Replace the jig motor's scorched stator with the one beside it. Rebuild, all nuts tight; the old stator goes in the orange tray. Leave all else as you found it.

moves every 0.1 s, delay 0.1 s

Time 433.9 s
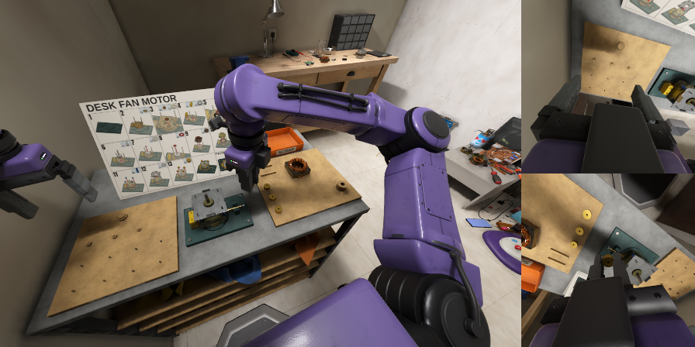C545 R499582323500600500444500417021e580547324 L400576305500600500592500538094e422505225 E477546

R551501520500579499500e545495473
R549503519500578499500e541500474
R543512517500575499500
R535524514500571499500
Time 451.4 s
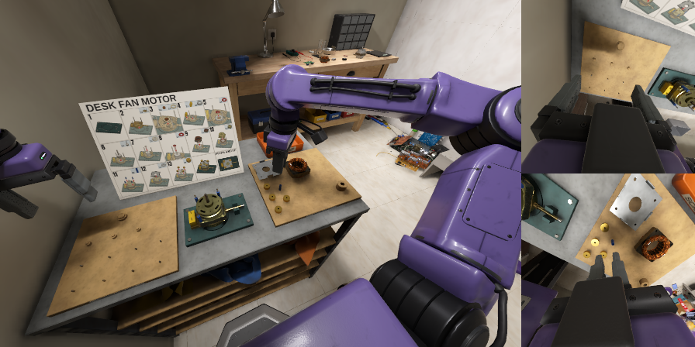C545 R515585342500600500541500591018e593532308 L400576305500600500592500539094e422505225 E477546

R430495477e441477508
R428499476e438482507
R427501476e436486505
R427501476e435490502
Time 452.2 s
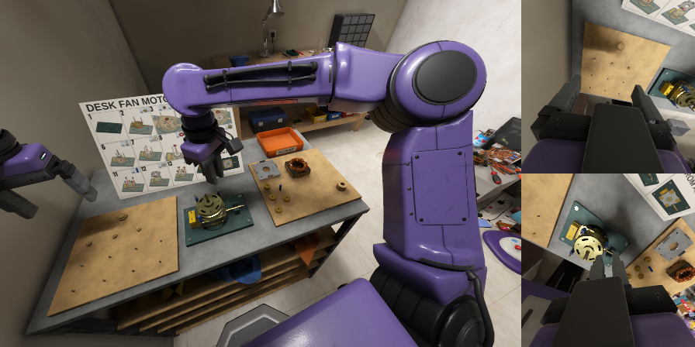C545 R471583328501600500541500591018e555521310 L400576305500600500592500539094e422505225 E477546

R458531486e461512502
R478542493e478514507
R491543498e490513509
R498534500e496510508
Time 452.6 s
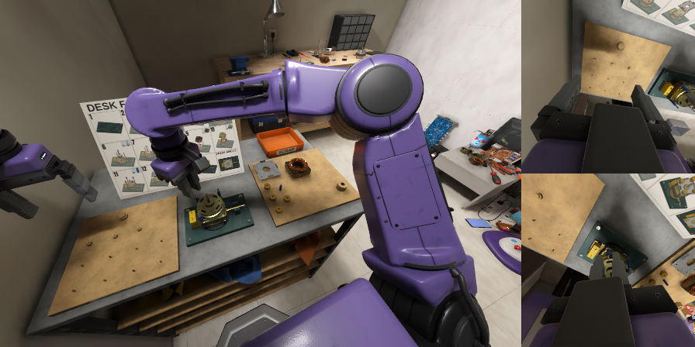C545 R458592324501600500541500591018e540524310 L400576305500600500592500538094e423505226 E477546

hold
hold
hold
hold
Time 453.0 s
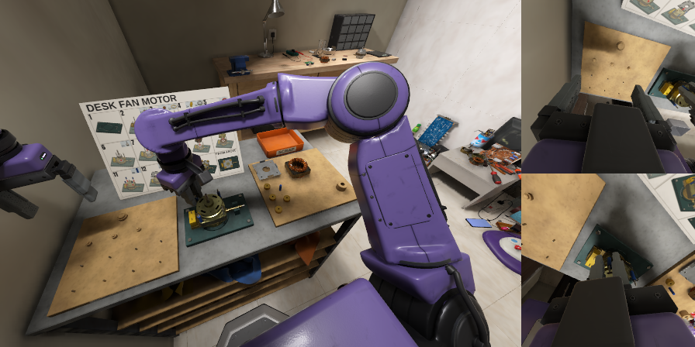C545 R457599324500600500541500591018e539526312 L400576305500600500592500538094e422505225 E477546

hold
R500500500500500500482
hold
hold
hold
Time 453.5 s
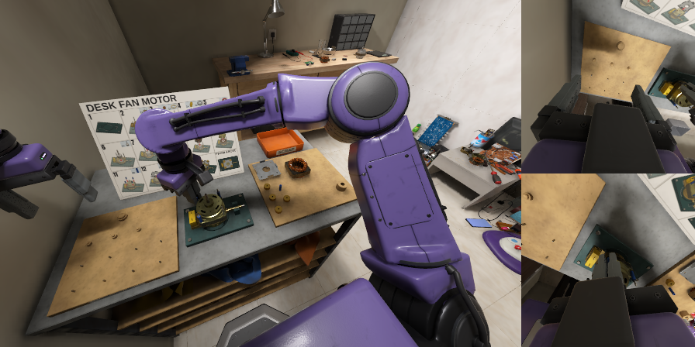C545 R457599324500600500541500591007e539526312 L400576305500600500592500538094e422505225 E477546

R500493500
R500480500
R501467500
R504456500
R517460501e519487493
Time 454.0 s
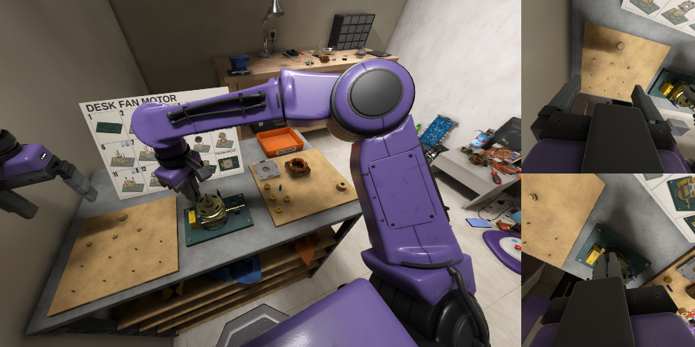C545 R457594324500600500541500591007e539525311 L400576305500600500592500538094e422505225 E477546

R539472502e539488498
R559485502e557490501
R571494503e569494501
R576498502e573498498
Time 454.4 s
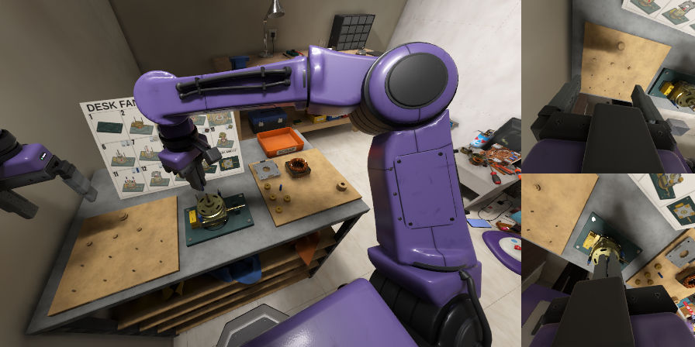C545 R464584325500600500541500591007e549521310 L400576305500600500592500538094e423505226 E477546

R577500502e574504495
R577501502e574509492
R577501502e573515489
R577501502e572521486
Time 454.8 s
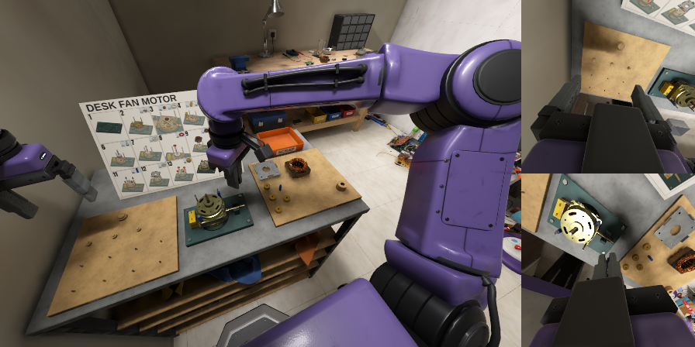C545 R490583325499600500541500591007e573521308 L400576305500600500592500538094e422505225 E477546

R577501502e572531487
R576505502e570544489
R573512502e566556492
R561527502e554559494
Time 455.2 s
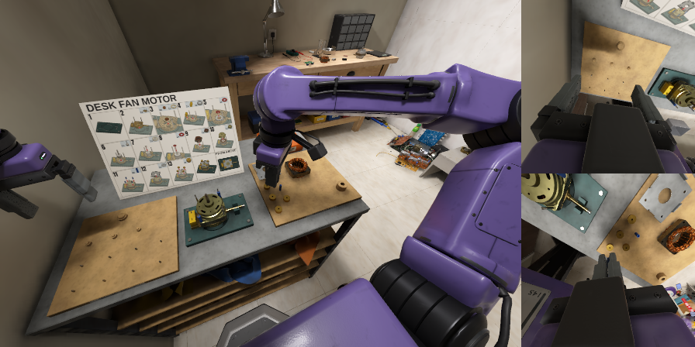C545 R511583326499600500541500591007e596530304 L400576305500600500592500539094e422505225 E477546

R542546501e538553498
R523558500e522542502
R509561500e512532505
R503553499
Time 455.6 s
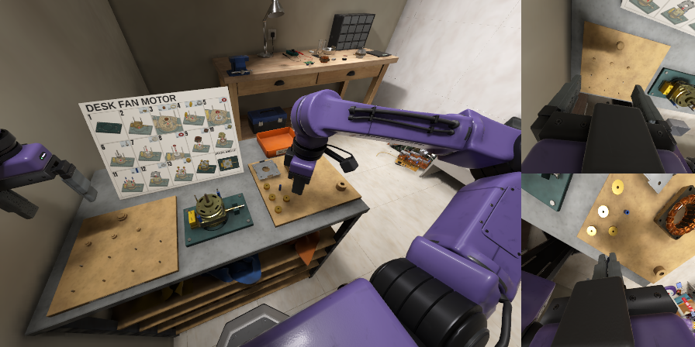C545 R529594327500600500541500591007e610547303 L400576305500600500592500538094e422505225 E477546

R501541499
R501527499
R500515499
hold
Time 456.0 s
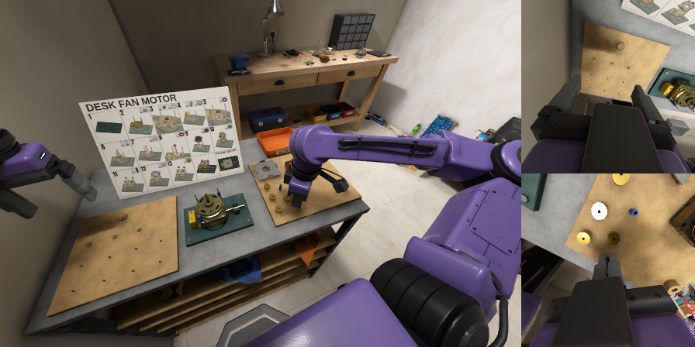C545 R530608326500600500541500591007e611553305 L400576305500600500592500539094e422505225 E477546

hold
hold
hold
R500500500500500500511
hold
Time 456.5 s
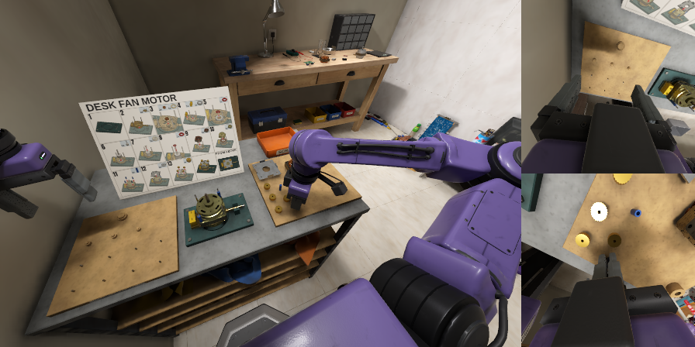C545 R530611326500600500541500591007e612553305 L400576305500600500592500538094e422505225 E477546

hold
hold
R500497500
R500485500500498500500
R500469500500495500500
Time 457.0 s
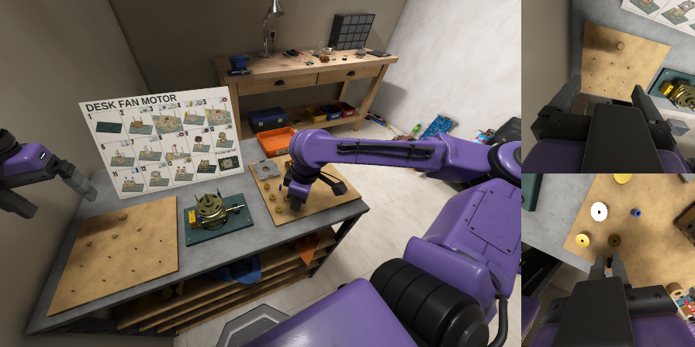C545 R530610326500600500541500591018e611553305 L400576305500600500592500538094e422505225 E477546

R500451500500489500500
R497438500500482500500
R485437501500473500500e483469502
R470444502500464500500e470464510
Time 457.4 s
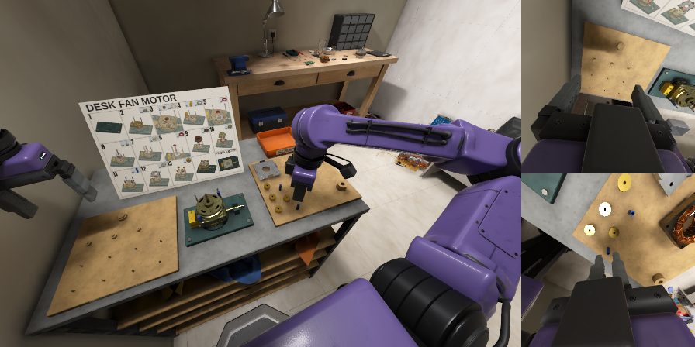C545 R530595327500600500529500596018e611549303 L400576305500600500592500538094e422505225 E477546

R451462503500458500500e455464521
R437479503500454500500e444469528
R427492503500452500500e435477532
R423498503500451500500e431486533
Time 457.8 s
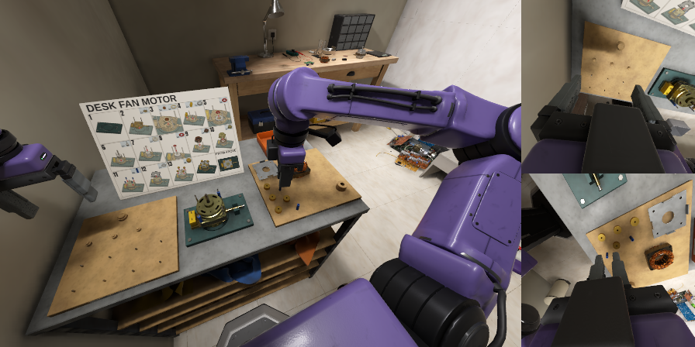C545 R516584328501600500486500599018e599538308 L400576305500600500592500538094e422505225 E477546

R422500503500451501500e428494531
R422501503499451501500e427501528
R422503503499451501500e426507525
R426508503500452501500e429514521
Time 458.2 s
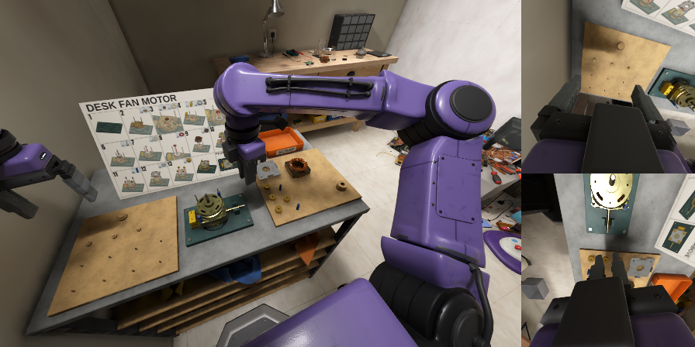C545 R492583329501600500438501578018e577534318 L400576305500600500592500538094e422505225 E477546

R443523502500460501500e448522519
R464538501500470502500e469528517
R483544500e487528515
R494540500e497524511
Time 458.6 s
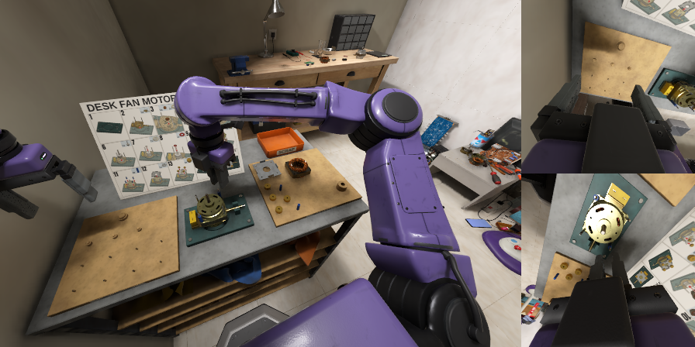C545 R475590330501600500411501546018e559539324 L400576305500600500592500538094e423505225 E477546

R498528500500497501500
hold
hold
R500502500
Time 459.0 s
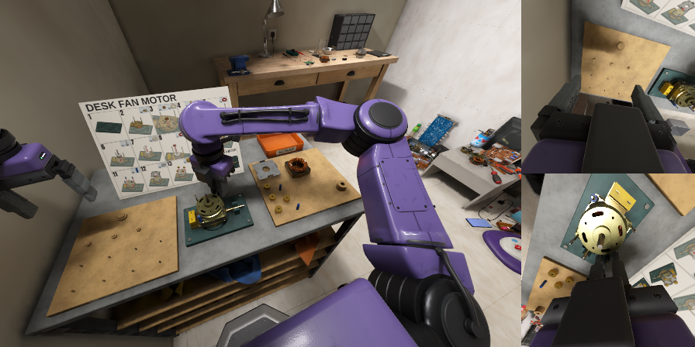C545 R474598330500600500409500542018e558545327 L400576305500600500592500539094e422505225 E477546

hold
hold
R500500500500500500482
hold
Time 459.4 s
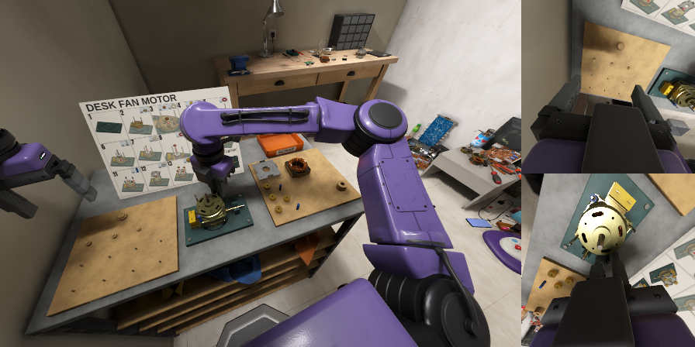C545 R474598330500600500409500542017e558545327 L400576305500600500592500539094e422505225 E477546

hold
hold
R500493500
R500481500
R501467500
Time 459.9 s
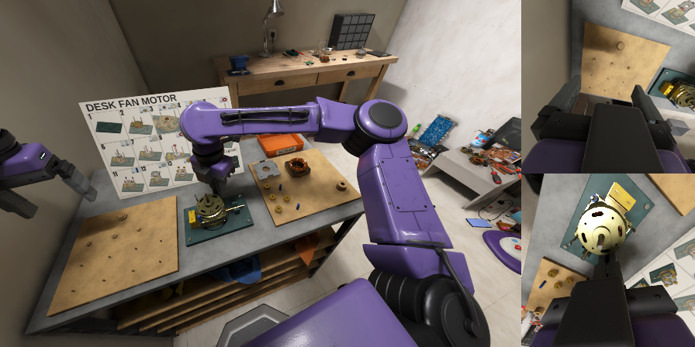C545 R474598330500600500409500542007e558545327 L400576305500600500592500538094e422505225 E477546

R503457500
R516459503e513483492
R537471508e533493495
R556485513e552503496
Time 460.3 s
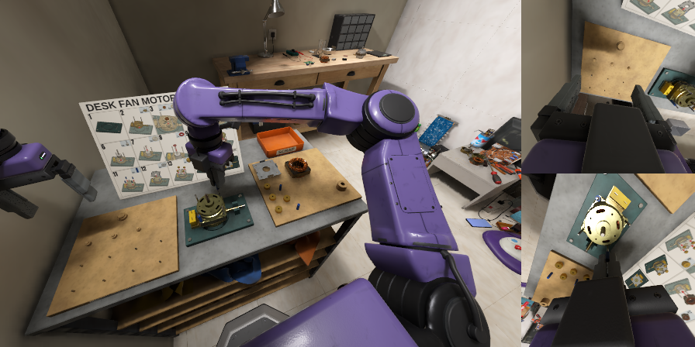C545 R475587330500600500409500542007e559539324 L400576305500600500592500539094e423505225 E477546

R568494516e562509494
R573498516e565513490
R574500516e565516486
R574500516e563518482
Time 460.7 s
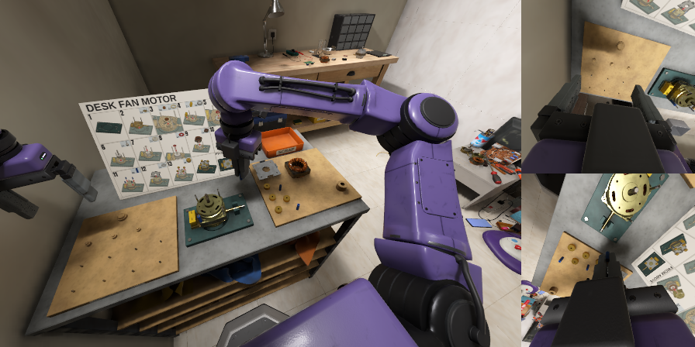C545 R494583335499600500409499542007e576541323 L400576305500600500592500538094e422505225 E477546

R575501516e560521479
R574505516e556525477
R571513515
R558528512
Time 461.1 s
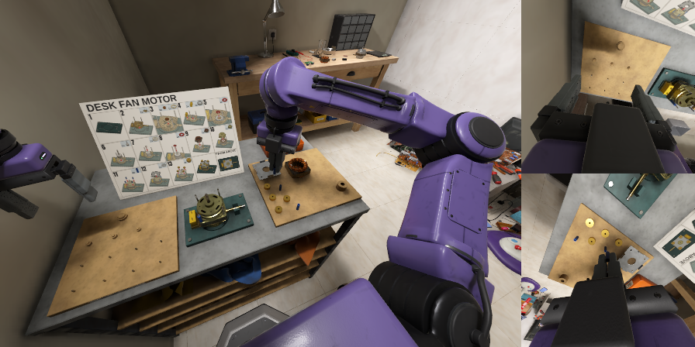C545 R517583340499600500409499542007e596548317 L400576305500600500592500538094e422505225 E477546

R539546508
R521558505
R509561502
R503553501
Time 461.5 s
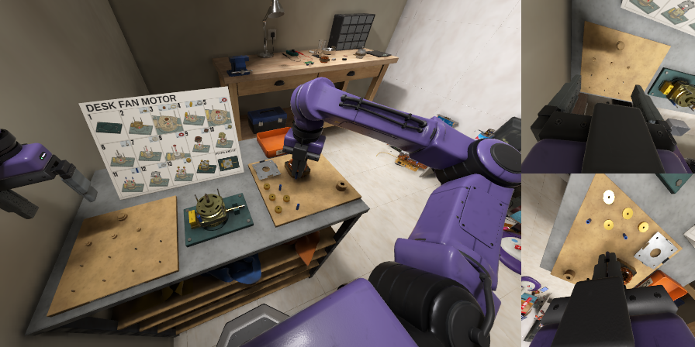C545 R531592343500600500409500542007e607557311 L400576305500600500592500538094e422505225 E477546

R501540499
R500526499
R500514500
hold
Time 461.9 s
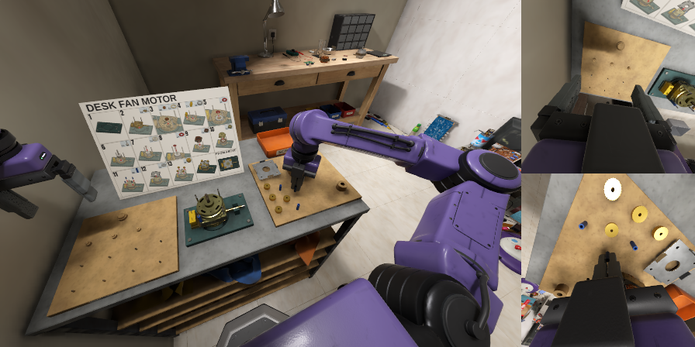C545 R533609343500600500409500542007e609562310 L400576305500600500592500538094e422505225 E477546

R500502500
hold
hold
R500501500500500500511
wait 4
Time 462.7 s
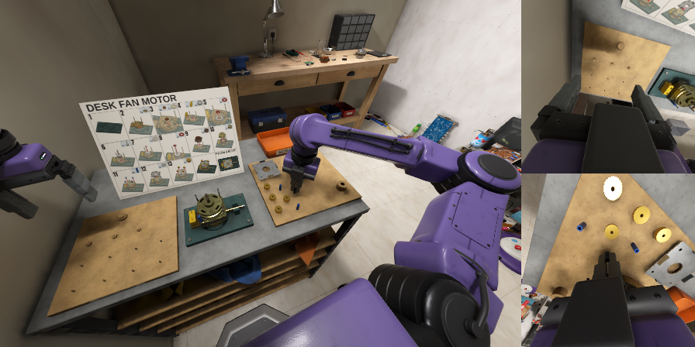C545 R533611343500600500409500542007e609563310 L400576305500600500592500538094e422505225 E477546

hold
hold
hold
R500492500
R500478500
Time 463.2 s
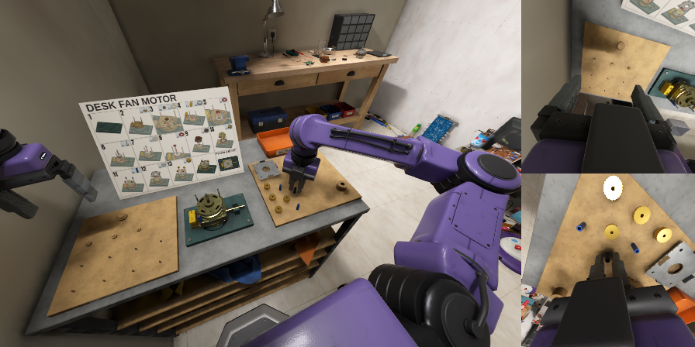C545 R533611343500600500409500542018e609563310 L400576305500600500592500538094e422505225 E477546

R500460500
R500444499e493483502
R494437496
R483439490
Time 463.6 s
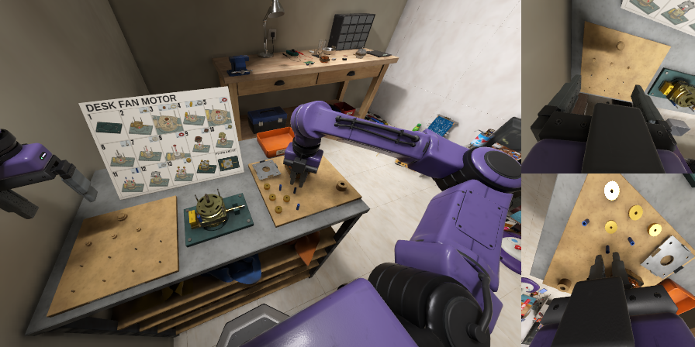C545 R533601343500600500409500542018e609560310 L400576305500600500592500538094e422505225 E477546

R467451483
R452469475
R442485469e458472519
R436495466500500500500
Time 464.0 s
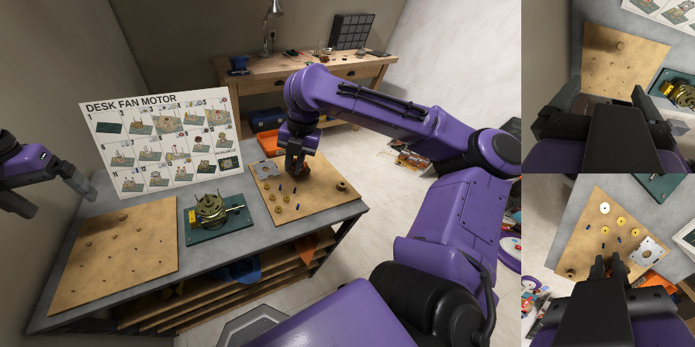C545 R527586340500600500409500542018e602550313 L400576305500600500592500538094e422505225 E477546

R434499465
R434501465
R433501465e442479513
R433501465e439481510
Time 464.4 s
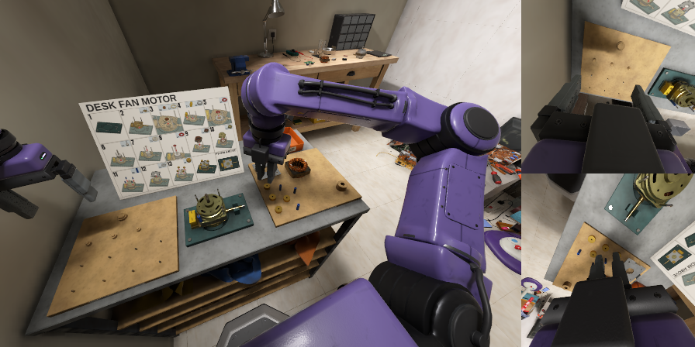C545 R504583329501600500409501542018e586542319 L400576305500600500592500538094e422505225 E477546

R433501465e437484507
R433501464e435486503
R433502464e434488499
R434505464e434491495
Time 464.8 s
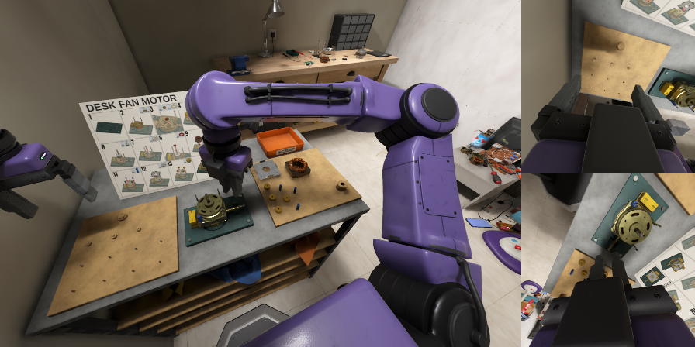C545 R484583318501600500409501542018e567535321 L400576305500600500592500539094e422505225 E477546

R444515470e444499496
R462531480e462510502
R480541490e480517507
R493542497e492519510
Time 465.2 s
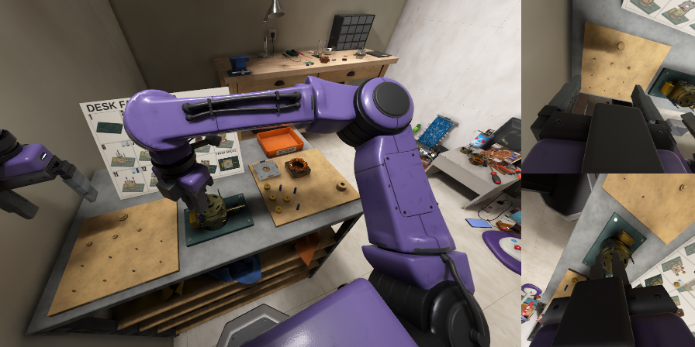C545 R467586309501600500409501542018e548534321 L400576305500600500592500538094e423505226 E477546

R498533500e497516508
R500520500
hold
hold
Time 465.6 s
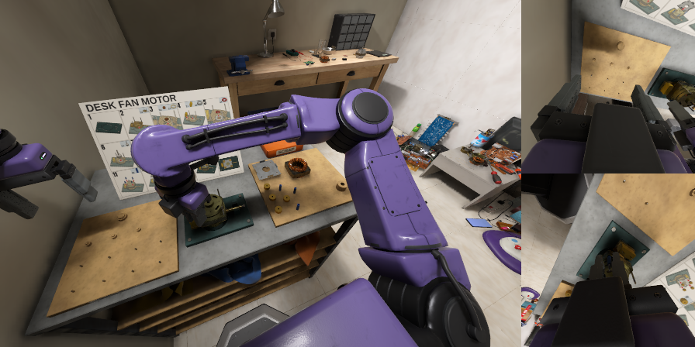C545 R464597307500600500409500542018e546539323 L400576305500600500592500538094e422505225 E477546

hold
hold
R500501500500500500482
hold
hold
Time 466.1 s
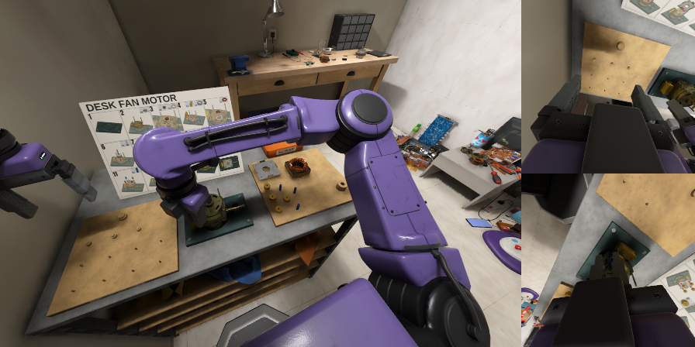C545 R464598308500600500409500542018e546539323 L400576305500600500592500538094e422505225 E477546

hold
R500494500
R500482500
R500468500
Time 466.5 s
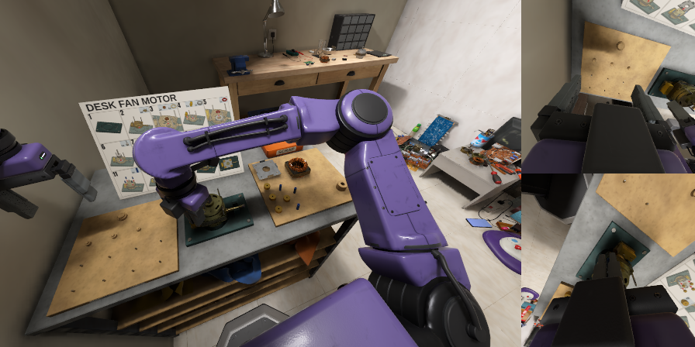C545 R464598308500600500409500542007e546539323 L400576305500600500592500538094e422505225 E477546

R501457500e502482490
R512460504
R532471511
R551484517
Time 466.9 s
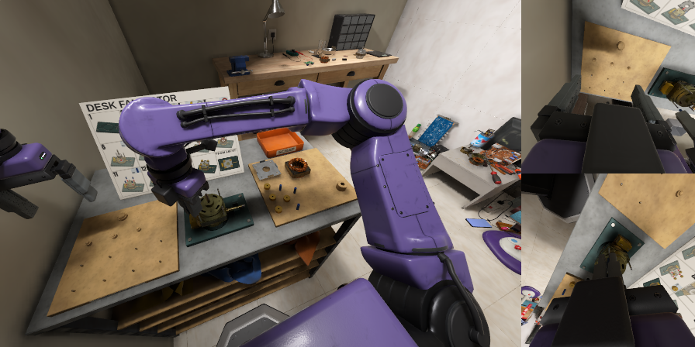C545 R465586308500600500409500542007e548534321 L400576305500600500592500538094e423505226 E477546

R564493521e564505504
R570497522e568511502
R571499522e569516498
R570500523e568518493
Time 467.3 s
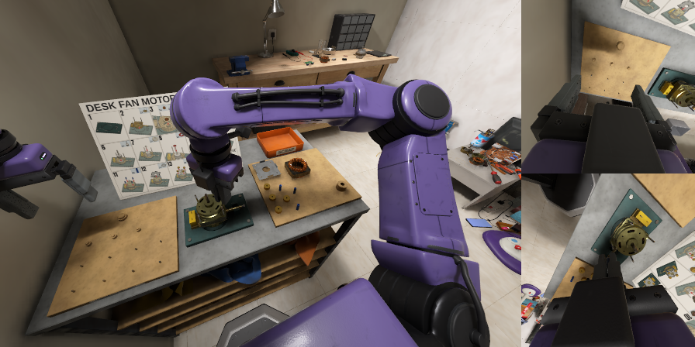C545 R484583314499600500409499542007e565535321 L400576305500600500592500538094e422505225 E477546

R570501523e567520488
R571501523e565523484
R571501523e562525480
R571501522e559529477
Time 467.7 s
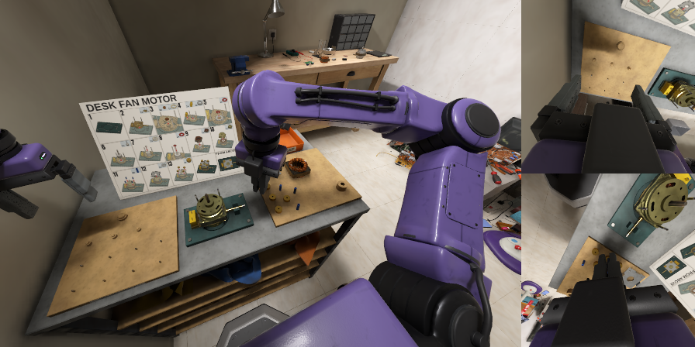C545 R506583322499600500409499542007e587541318 L400576305500600500592500538094e422505225 E477546

R571501522
R569506522
R565515521
R552531517
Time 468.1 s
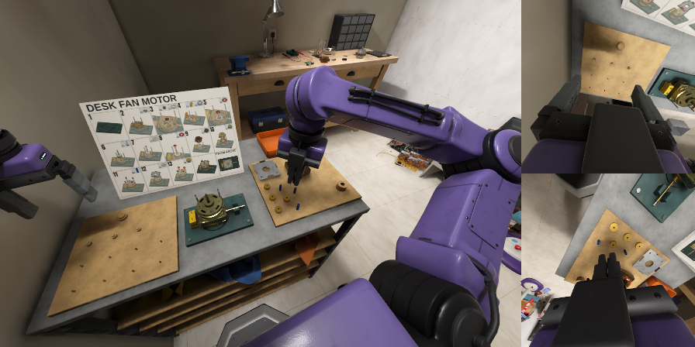C545 R528584329499600500409499542007e605550310 L400576305500600500592500538094e422505225 E477546

R534549511
R518558505
R507559502
R502550500
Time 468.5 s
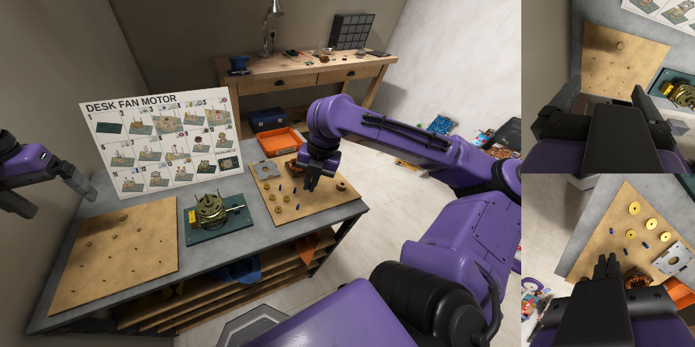C545 R538596332500600500409500542007e615561304 L400576305500600500592500538094e422505225 E477546

R501538499
R501525499
hold
R500506500
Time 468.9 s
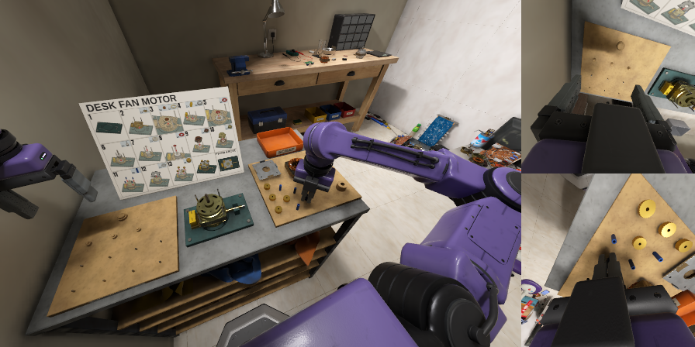C545 R539610332500600500409500542007e617566302 L400576305500600500592500538094e422505225 E477546

hold
hold
hold
R500500500500500500511
hold
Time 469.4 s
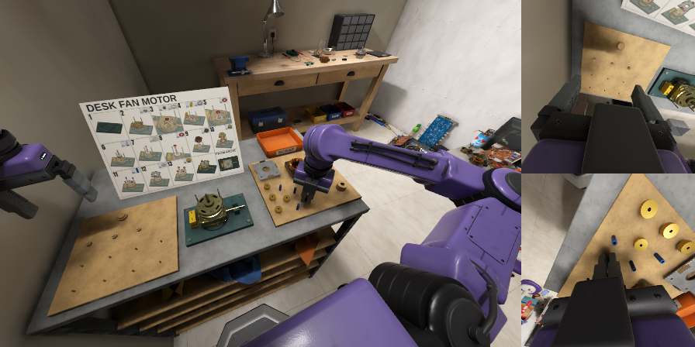C545 R539611332500600500409500542007e617566302 L400576305500600500592500538094e422505225 E477546

hold
R500500500
R500493500500501500500
R500480500
R500463500500503500500
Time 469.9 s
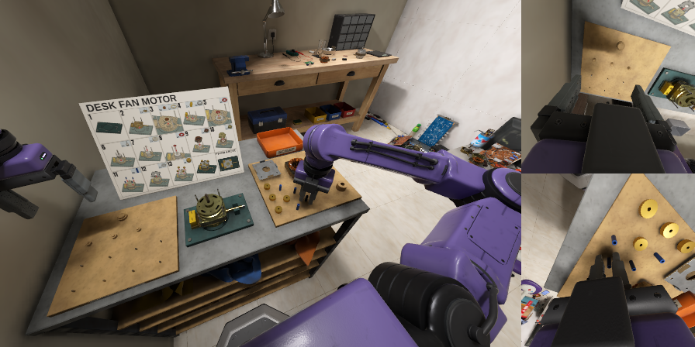C545 R539611332500600500409500542018e617566302 L400576305500600500592500538094e422505225 E477546

R499447500500506500500
R494439499500509500500
R484438497500512500500e481469514
R469449494500515500500e473464519
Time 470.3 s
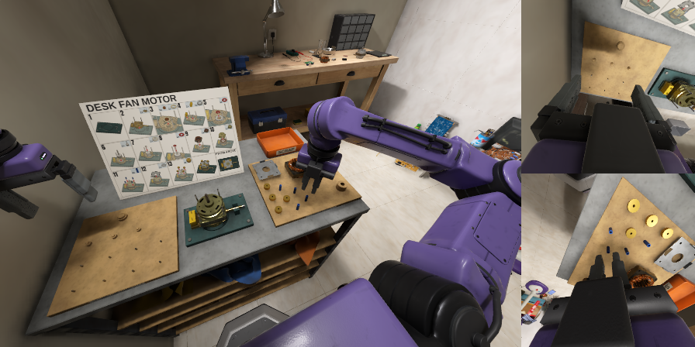C545 R538594332500600501413500548018e615562303 L400576305500600500592500538094e422505225 E477546

R452467490499518500500e463461524
R439483488499520500500e455461527
R432494486499520500500e449463527
R430499486500520500500e444465524
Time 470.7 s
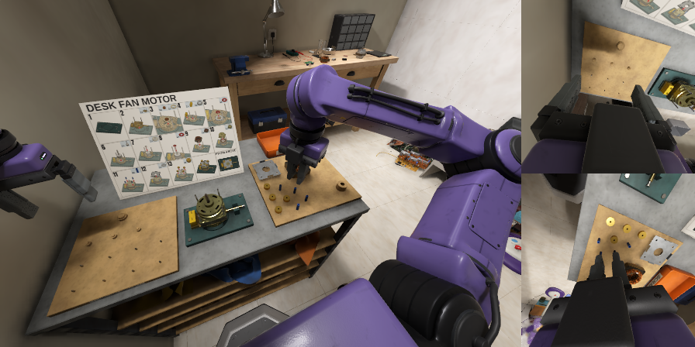C545 R524583329500600500423500564018e605550310 L400576305500600500592500539094e422505225 E477546

R429500485500520500500e441468521
R428501486500520501500
R428501486500520501500
R428501486500520501500
